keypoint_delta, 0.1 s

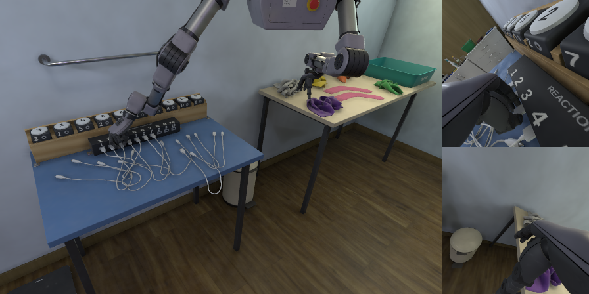R 469 490 1346, 0 100 0, -18 0 98, 96, tips 15 -12 123, 26 105 124, 5 106 125, -16 106 122, -40 102 103. L -438 658 1028, 4 100 -4, 81 -1 59, 11, tips 14 -33 124, 21 -59 125, 5 -59 125, -12 -43 56, -28 -40 51. Base. Camera 695, 2 54 84, 100 -4 0

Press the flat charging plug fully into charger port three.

R499500501501500501501500501 L496499509491500495508500508t507465483i499518492m500518490r500500500l500499500 B500500500
